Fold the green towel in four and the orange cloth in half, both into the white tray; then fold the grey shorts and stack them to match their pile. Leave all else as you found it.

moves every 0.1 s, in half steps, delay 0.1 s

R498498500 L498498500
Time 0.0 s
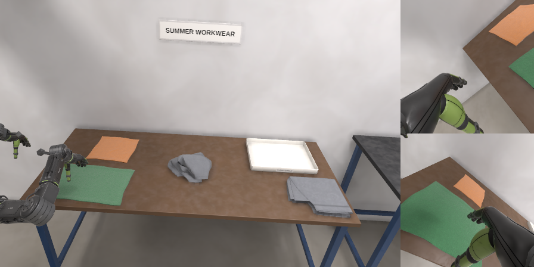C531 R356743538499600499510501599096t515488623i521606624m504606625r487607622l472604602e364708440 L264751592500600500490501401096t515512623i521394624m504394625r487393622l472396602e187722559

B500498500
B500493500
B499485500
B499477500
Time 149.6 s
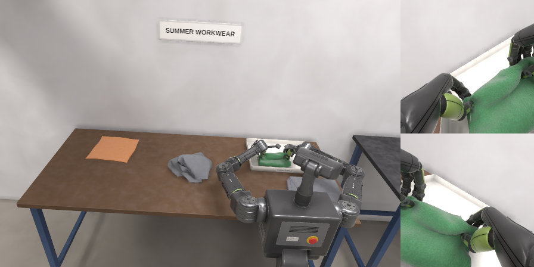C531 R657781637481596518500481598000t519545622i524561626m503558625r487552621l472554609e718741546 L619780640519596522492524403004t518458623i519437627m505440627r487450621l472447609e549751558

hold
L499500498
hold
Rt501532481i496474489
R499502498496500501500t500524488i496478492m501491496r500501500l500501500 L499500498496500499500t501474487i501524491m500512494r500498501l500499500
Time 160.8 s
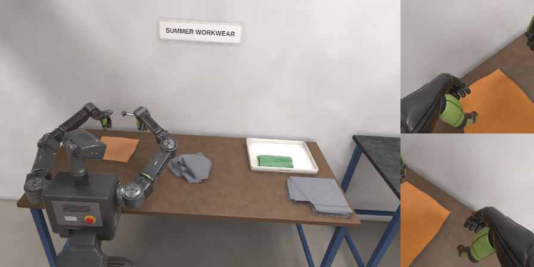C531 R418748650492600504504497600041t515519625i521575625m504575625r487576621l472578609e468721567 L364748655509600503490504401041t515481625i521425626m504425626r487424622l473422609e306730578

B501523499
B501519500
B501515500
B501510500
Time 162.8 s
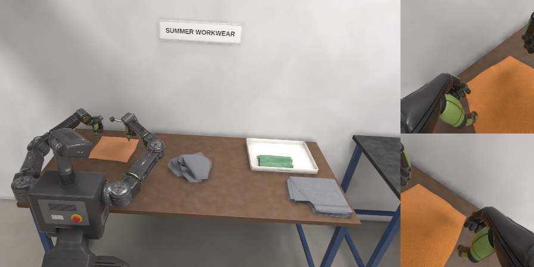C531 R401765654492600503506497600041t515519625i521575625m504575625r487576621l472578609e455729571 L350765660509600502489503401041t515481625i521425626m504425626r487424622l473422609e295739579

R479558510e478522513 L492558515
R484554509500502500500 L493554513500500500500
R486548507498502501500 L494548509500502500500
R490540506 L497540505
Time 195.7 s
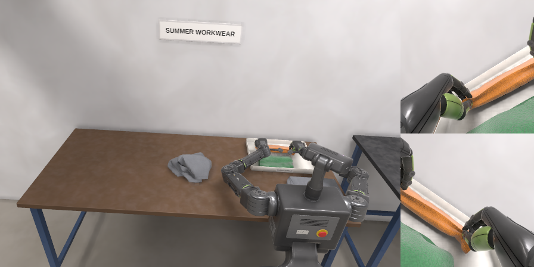C531 R672780655493585553499447585000t519551620i521562626m504552623r488552621l472554609e730751554 L623780660511584553497553416000t516455621i520440625m504441625r488447622l472445610e558760564

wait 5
L500496498
hold
hold
hold
R500496498498500500500t501522487i499476491r500501501 L498498500498500500500t503474486i500521492m501509496
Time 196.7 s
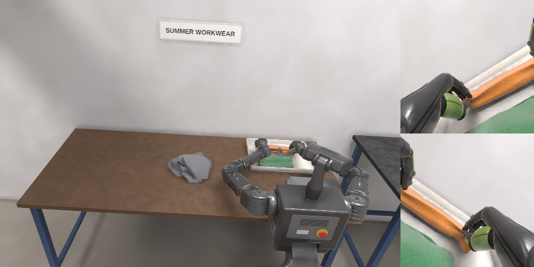C531 R672780655493585553499447585000t519551620i521562626m504552623r488552621l472554609e730751554 L623779660511584553497553416000t516455621i520440625m504441625r488447622l472445610e558759564

R500496498496500499500t498507496i500485495m501500500r499504501l500503500 L498498500496500499500t503477488i500519493
R500496498494500501500t497490503i500494498m500505502r500506500l500506500 L500498498494500501500t501484493i500515495m500507498r500498500l500498500
R499498498494500501500t496482504i500500499m500509502r500508500 L501498496494500501500t499500499i499506498m500501499r500494500l500494500
R499496498492500500500t495479505m499511503r500507500l500507500 L501498496492500500500t498511502i500499499m500498500r500492500l499492500
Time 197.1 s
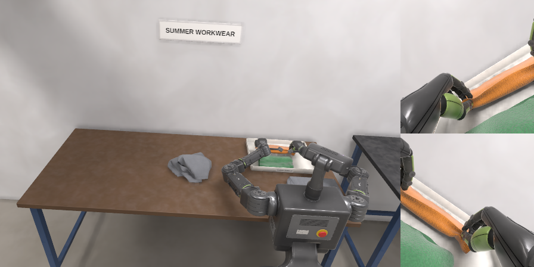C531 R672780655493587550499450587000t518543622i521560626m504556624r488558622l472559609e729750554 L623780659511586550497550413001t517456622i521440626m504441626r488445622l472443610e558758565

R499496498492500500500t496482503i500502500m500510502r500506500l500507500 L500496498492500500500t498514503i500497500m500496500r500492500l500492500
R499496496492500500500t499492501i500504500m500506501r500505500l500507500 L501496496492500500500t498516502i500493500m500494500r500493500l500493500
R499498496492500500500i500505500m500504500r500505500l500506500 L499498496492500500500t499510501m500494500r500494500l501494500
R499496496492500500500t500498499i500505500m500503499r500505500l500505500 L499496496490502500500t500506500i500495500m500495500r500494500l500494500
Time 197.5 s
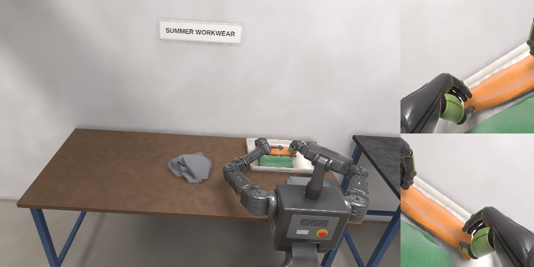C531 R672780654493590544500456590023t515527625i521564625m504566626r488565622l472567609e729748555 L623780659511589544497544410023t515473624i521435625m504435625r488435622l472433610e559757565

R499496496490500500500i500504500m500503499r500504500l500504500 L499496496489502502500t500503500i500495500m500495500r500495500l500495500
R499496496492500500500t500496500i500505500m500504500r500505500l500504500 L499496496492500500500t500503500i500496500m500496500r500495500l500495500
R499496496492500500500t500495500i500505500m500505500r500505500l500505500 L499496494494500501500t500504500i500495500m500495500r500495500l500495500
R499494494494500501500i500504500r500504500 L499496494494500501500t500504500
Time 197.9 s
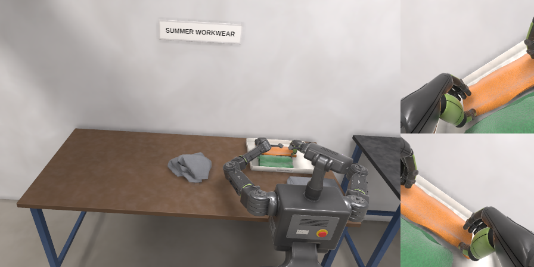C531 R672780654493592538500462593032t515523624i521570625m504570625r488571622l472573609e728746556 L623780658511592538497538408032t515476624i521430625m504429625r488429622l472427610e560755566

R499492494494500501500t500496500i500504500m500504500r500504500l500504500 L499494494494500501500t500504500i500496500m500496500r500496500l500496500
R499494494e498488501 L499494494r500498500e503488505
R499496496496500501500 L499494496498500501500
L499496496498500500500
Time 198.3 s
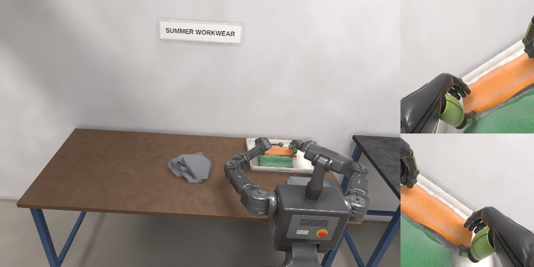C531 R671779653492594534500466594039t514520624i521574625m504574625r488575622l472576609e728744556 L623779657510593535496535406040t515480624i521426625m504426625r488425622l472423610e560753566

R500496498
hold
hold
R499484498496500499500t501498500i500501500m500502500r500501500l500502500 L499486498496500501500t501502500i500499500m500499500r500498500l500499500
R499470496492500500500t501496500i500504500m500504500r500504500l500504500 L499472498491500502500t501504500i500496500m500496500r500496500l500496500
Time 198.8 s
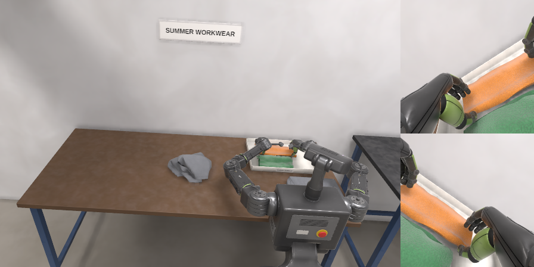C531 R672779653492594533500466594040t515520624i521574625m504574625r488575622l472577609e727743556 L623779657511594534497534406040t515480624i521426625m504425625r488425622l472423610e560752566

R499458496487500501500t500496500 L501458496487500501500t500504500
R499456494485500501500t500497500l500503500 L499454494484500500500t500503500
R497450493484500500500m500501500 L500450492484500500500r500499500
R498446489481500502500t500499500i500501500m500501500r500501500 L498448489481500502500t500501500i500499500r500499500
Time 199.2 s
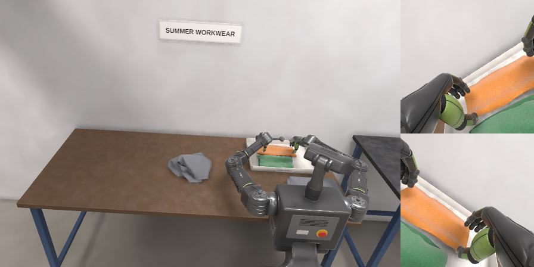C531 R672771652492597524500476597047t515516624i521578625m504578625r487579622l472581610e725737557 L623771656510597524497524403048t515484624i521422625m504422625r488422622l472419610e564745568

R497446485479500501500 L500448484481500502500
R500448482480500499500t500499500 L498448481481500502500t500501500m500499500r500499500
R499450479482500500500 L499452479481502502500
R497454479483500502500 L499456479484502500500
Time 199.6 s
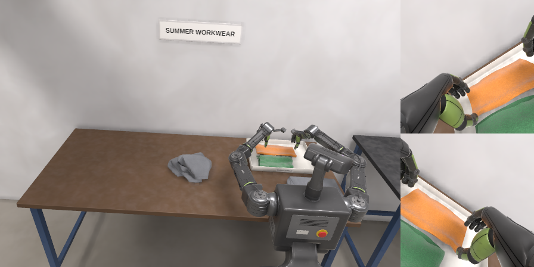C531 R671760648492599510500490600049t515515624i521579625m504579625r487579622l472581610e720730559 L623761653509599510496510401049t515485624i521421625m504421625r488421622l472419610e569737569

R498464481487500501500e483470504 L499464479487500501500
R497470485490500500500 L498472483489500502500
R500482490 L498480489494500501500
hold
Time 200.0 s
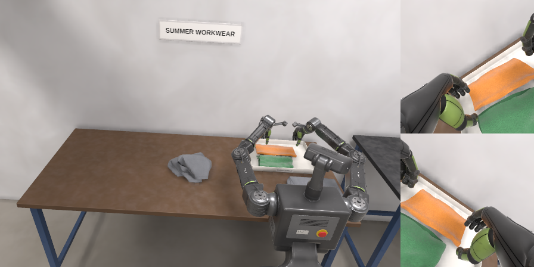C531 R671753645491600500500500600049t515515624i521579625m504579625r487579622l472581610e718725559 L622754649509600500496501400049t515485624i521421625m504421625r488420622l472419610e571732569

hold
R499498498
R499498496 L499498496
R504496482498502500500 L493496484500500500500
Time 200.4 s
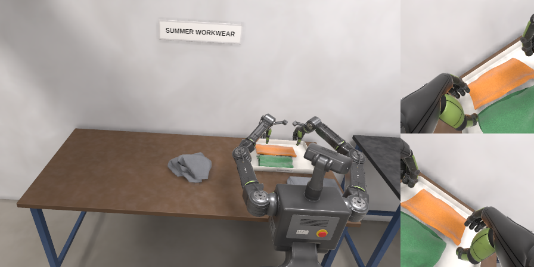C531 R671753644491600500500500600049t515515624i521579625m504579625r487579622l472581610e718725559 L623754649509600500496500400050t515485624i521421625m504421625r488420622l472419610e571732569

R509494469 L488494473498500501500
R512490458498502500500 L484492461e466498494
R516488450499504498500 L482490453498500501500
R517488446497504497500 L479490450496500501500
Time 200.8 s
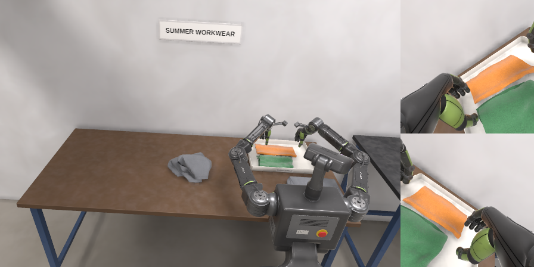C531 R674752636492600499502501600049t515515624i521579625m504579625r487579622l472581610e725725555 L620752641508600499496499400050t515485624i521421625m504421625r488420622l472419610e564732568

R514490448 L480490452496502501500
R512492456496502499500 L483492459
R511494463498504500500 L487492466498500501500
R505494479498502500500 L492494480
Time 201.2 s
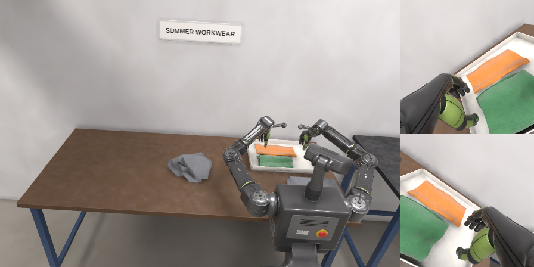C531 R677750627493600498505503600049t515515624i521579625m504579625r487579622l472581610e732724552 L616751633507600497496497400050t515485624i521421625m504421625r488420622l472419610e557733566

R502496490
R500498498
hold
hold
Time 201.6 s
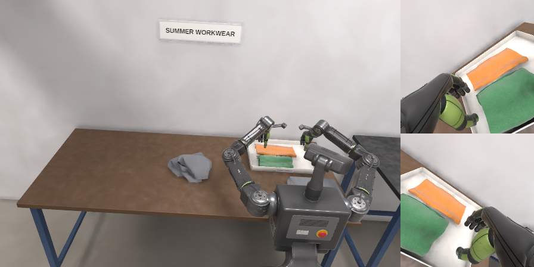C531 R677750626493600497505504600049t515515624i521579625m504579625r487579622l472581610e732724551 L616751632507600496496497400050t515485624i521421625m504421625r488420622l472419610e557733566

hold
R499498498
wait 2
R494508519504500501500 L504506519502500499500
R490518541506500499500 L509516541506500499500
R489528557508500500500e471510520 L514526557508500500500
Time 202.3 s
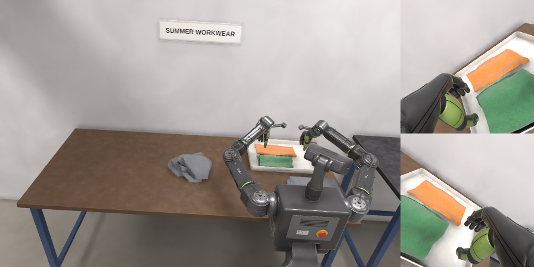C531 R676752630493600499505501600049t515515624i521579625m504579625r487579622l472581610e730725553 L617752636507600498496499400050t515485624i521421625m504421625r488420622l472419610e559734567

R487530563510500500500 L515530561509500498500m500501500
R487534563512500501500 L514532563511500496500
R487540563512500501500 L515536561513500497500
R489544557512502501500 L514542557513500497500
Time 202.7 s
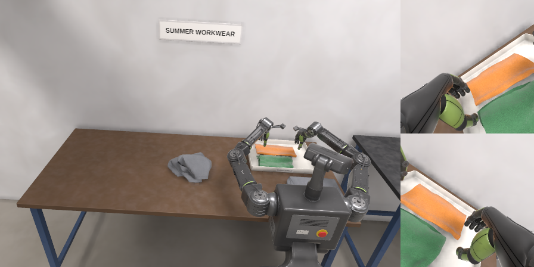C531 R674760645492600506504494600049t515515624i521579625m504579625r487579622l472581610e723729557 L620760650508600505495505400049t515485624i521421625m504421625r488420622l472419610e566737569

R490546551510502500500 L511546552511500498500
R492550545504500501500 L508550547504500499500
R490552541 L507552541
R493550531498500500500 L505550532498500500500
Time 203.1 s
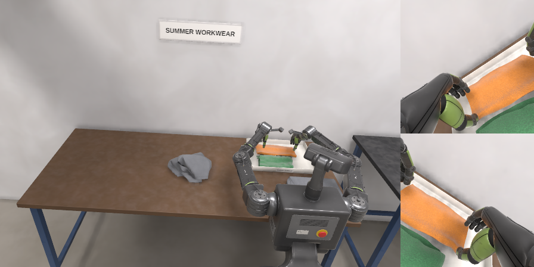C531 R672771655492599509505491600049t515515624i521579625m504579625r487579622l472581610e715735561 L622771661509599508495509401049t515485624i521421625m504421625r488420622l472419610e575741570

R495546523496500499500 L503548523
R497536512 L504538511498500500500
R500528502 L501530502
R500520498500502500500 L500522500498500500500
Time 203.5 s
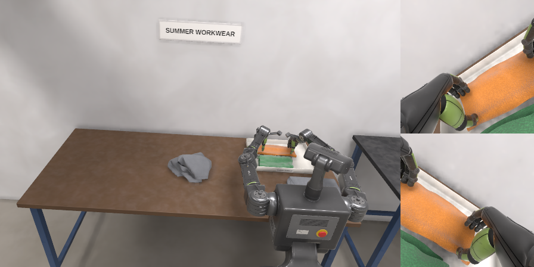C531 R671780659492599507505493600049t515515624i521579625m504579625r487579622l472581610e710740563 L623780665509599506495507400049t515485624i521421625m504421625r488420622l472419610e581744570

R500518498 L499518498
R498514500498500501500 L499512498
R500508498 L499508498
R499502498
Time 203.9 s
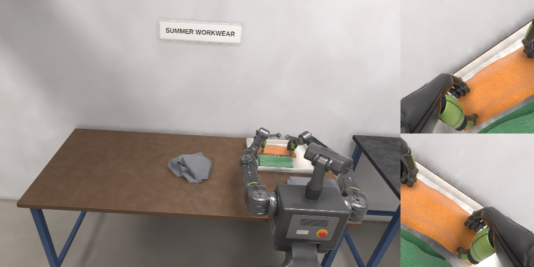C531 R671784659491599506505495600049t515515624i521579625m504579625r487579622l472581610e709741563 L623784665509599505495506400049t515485624i521421625m504421625r488420622l472419610e582745570

hold
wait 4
Rt500501500 L499500496
Rm500499500
hold
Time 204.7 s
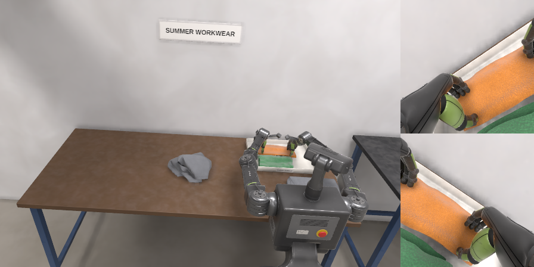C531 R671784659491599506505495600049t515515624i521579625m504579625r487579622l472581610e709742563 L623784665509599505495506400049t515485624i521421625m504421625r488420622l472419610e582746570

hold
L499500496t500499500
R501502496e496494501 L499502496e504502501
R499504498 L499504498e504494501
R500504498 L499506498e504496501
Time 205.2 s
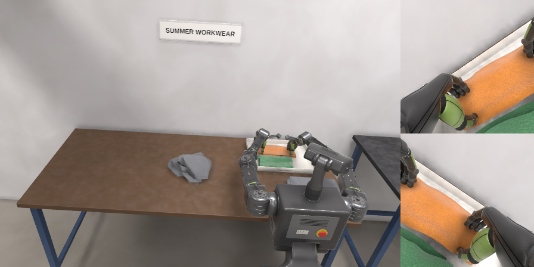C531 R671784659491599506505494600048t515515624i521579625m504578625r487579622l472581610e709741563 L623785664509599505495506400048t515484624i521421625m504421625r488420622l472419610e581745570

R500506498 Lr500501500
R500506498i500499500 L499506498i500501500
Lt500501500
Rr500499500
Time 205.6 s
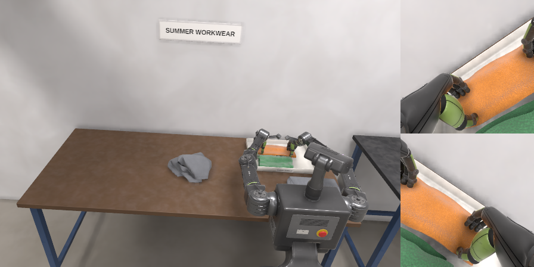C531 R671785659491599506505494600048t515515624i521579625m504578625r487579622l472581610e709741563 L623785664509599506495506400048t515485624i521421625m504421625r488421622l472419610e581745570

Rt500499500
Lt499501500
Rt500501500r500495500l500495500 Lt499500500r500504500l500503500
Rt500511498i500494499m500497499r500494500l500494500 Lt500489499i500506500m500503500r500506500l500506500
Rt501523496i500488499m500494499 Lt501477496i500512499m500506499
Rt503535490i500481496m500490498r500496500l500497500 Lt503464489i499519496m500511497r500504500l500504500
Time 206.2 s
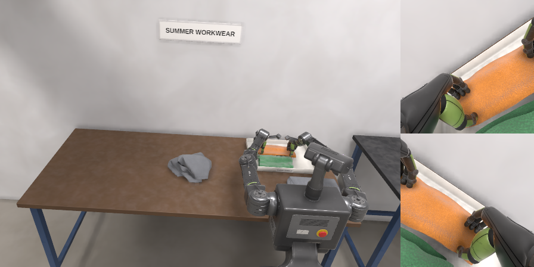C531 R671785659491599506505494600034t515525623i521574625m504575624r487574622l472576610e709741563 L623785665509599506495506400035t515475623i521427625m504424625r488426622l472424610e581745570

Rt504534487i499480495m500488498r500495500l500496500 L499504496t504465486i499521494m500513497r500505500l500505500
Rt502520492i499485496m500489498r500493500l500493500 Lt502481493i500513497m500510499r500507500l500507500
Rt500505499i500492499m500493500r500492500l501492500 Lt500498500i500507499r500507500l500507500
R501502496500500498500t499498502i500495500r500493500l501493500 Lt499504503i500505500m500503501r500506500l500506500
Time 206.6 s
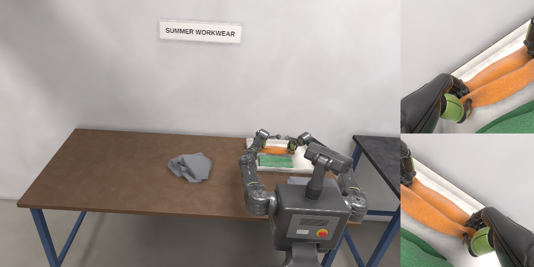C531 R671785659491599506505494600005t517545618i520563624m504566624r488567622l472569610e709741563 L623786664509599506495506400004t518454618i521436624m504434624r488433622l472431610e581746570

Rt499497502m500497500r500495500 Lt498505503r500505500l500505500
Rt499494503i500498500m500499501r500499500l500499500 Lt498507503i500502500r500502500l500502500
Rt499491504i500501501m500500501r500501500l500501500 Lt498510504i500499501m500500501r500499500l500499500
Rt499488503i500503501m500501501r500502500l500503500 Lt498512503i500497501m500499501r500497500l501497500
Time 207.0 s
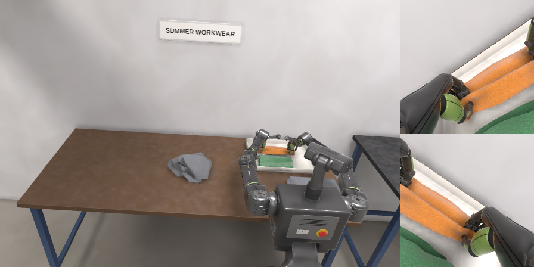C531 R671785659492599507505494600010t516538622i521562624m504564625r488564622l473565610e709741563 L623785664509599506495506400011t516462622i521438624m504436624r488436622l472435610e581745570

Rt499493502r500499500l500499500 Lt499508503r500501500l501501500
R501504496500500500500t499503500i500499500m500499500r500495500l500495500 Lt500495499i500502500m500501500r500504500l500504500
Rt501514496i500494498m500497499 Lt501483495i500508498m500504499
Rt502526490i500487496m501493498 Lt503470487i500515495m500508497r500503500
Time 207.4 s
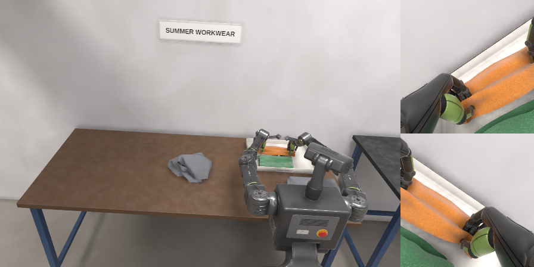C531 R671785659492599507505493600011t516536623i521562624m504564624r487561622l473562610e709741563 L623785664509599506495506400010t516462622i521439625m504436625r488439622l472437610e581745570

Rt504533483i499482493m501490497 Lt504468483i499518492m500510496r500502500l500502500
Rt504529484i499483493m500491497 L501502496502500500500i499518492m500510496r500502500
Rt504528484i499482493m500492497r500498500l500499500
Rt504529484i500481493m500491497l500498500 Lt505472485i500519493m501510497r500502500l500501500
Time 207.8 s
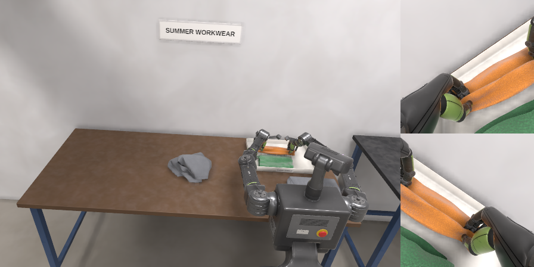C531 R671785659492599507505493600002t516543621i520561624m504560624r487560622l473561610e709741563 L623786664509599507495507400003t515457621i520439624m503438624r488441621l472439610e580746570

R500502498500500500500t504529483i500480492r500497500 L499502498t505472484i500520492l500502500
Ri500479492l500498500 Lm501511497r500502500
Rt504530483m501490496r500497500l500498500 Lt505471483i500521491m501511496r500502500l500502500
Ri501478492 Lr500502500
Li500522491r500502500
Rt504531482i500478491m500490496r500497499l500499500 Lm500511496
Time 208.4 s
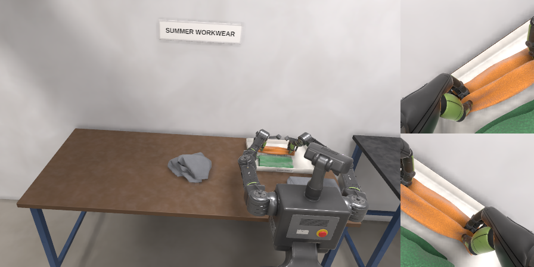C531 R671785659492599508504493600001t517543622i522560625m504559624r487557622l472558610e710741563 L623785664509599507494507400002t515456621i519439625m505439625r488443622l472442610e580746570

Ri496479491m500489496l500498500
Rt503532482 Lt505470483m500511496r500502500l500501500
Rr500498500
R505504497500502500500i501478491 Lm501511495
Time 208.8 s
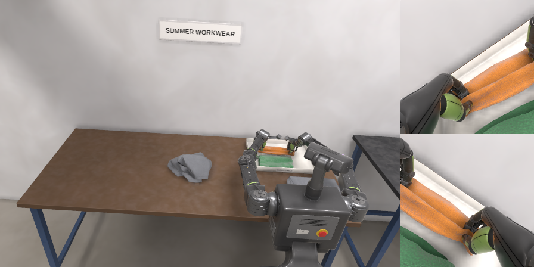C531 R670785659492599508504493600000t513544622i518559625m503559624r487555621l472556610e709741563 L623785664509599507494507400002t515457621i518440625m504439625r488444622l472442610e580746570

R505504497t507532481r500498500 Lm501512495
R505498497502500500500m501488495l500499500 L497496497502498499500i502523491
R502488499506500499500 L497488497504498499500
R502478499508500500500i498478490 L499478498508500500500t504469482r500502499l501501500
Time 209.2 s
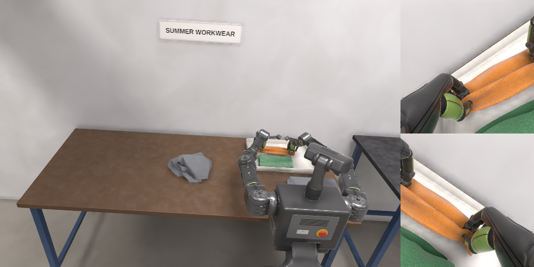C531 R671784659491599509505492600000t516544622i522558625m504559625r487554622l472555610e711741563 L623785664509599508495509401001t519457622i527441625m504440625r488444622l472443610e579746570

R500470500511500498500 L500468498513500499500t502468482i490518492m500512495l501502500
R502464500515500499500r500499500 L498462500515500499500r500502500
R500464502516500500500 L497462503515500499500i490518492
R503462507516502500500i500477490 L498460508516500500500i492521491m501514495
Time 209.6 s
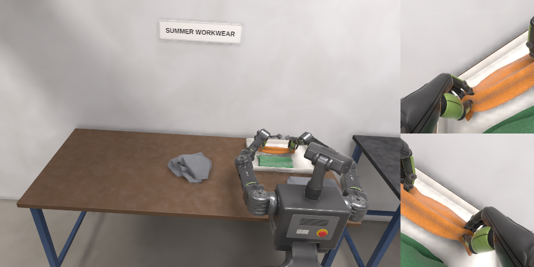C531 R671778660492598518504482598000t514544622i520559625m503558625r487553622l472555610e715739561 L623779665509598517495517402000t516455622i527442625m503439625r488446622l473445610e574746570

R504462511519502498500 L498460510519500498500t506469481i495522490r500501500l500501500
R505462515519500498500 L497460514519500498500t506469481i496523490
R502464517519500498500l500499500 L496462518519498498500r500501500
R506466518521502499500t506532481 L495466519521498499500m502515493
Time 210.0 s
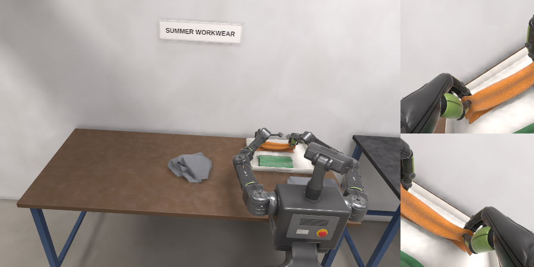C531 R671771663492595530504470595000t515544622i520559625m503558625r487553622l472555610e716738561 L624771669510595529495530405000t512454621i520441626m503439627r488447622l473445610e573745569

R506472520521500499500 L495470519521500499500t508469481i500525489l500501500
R505478522521500499500 L495476521521500499500
R505482522523502499500t506532481 L495480523523498499500
R506486520521502499500 L495484521521498499500m502516493
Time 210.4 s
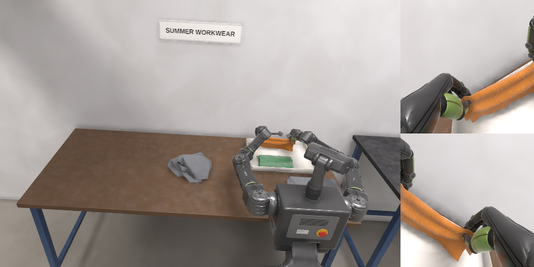C531 R671766669493589544504456590000t515545622i520559626m503559625r487553622l472554610e716739561 L624765674511589543495544410000t512454621i520440626m503439627r488448622l473446610e572745569

R506490518517502498500r500499500 L496488518516498500500
R506494512511500498500 L495492511510498500500r500501500
Rm502487494 Li500525489m502516492
hold
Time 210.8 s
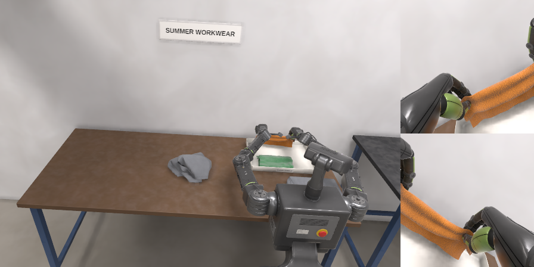C531 R671764672493585553504447585000t515545622i520560626m503559625r487553622l472554610e716740561 L624763678511585552496553415000t512454621i520440626m503438627r488448622l473446610e573746569

hold
hold
hold
L496498499500500500500
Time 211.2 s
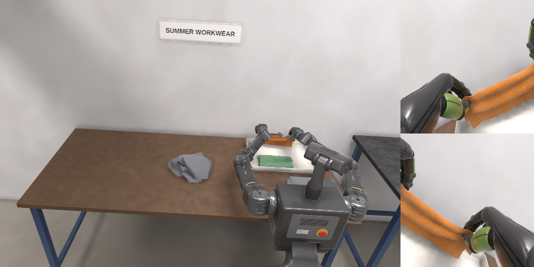C531 R671764672493584553504447585000t515545622i520560626m504559626r487553622l472554610e716740561 L624763678511584552496553415000t512454621i521440626m503439627r488448622l473446610e573746569

hold
hold
R504498499500502500500
hold
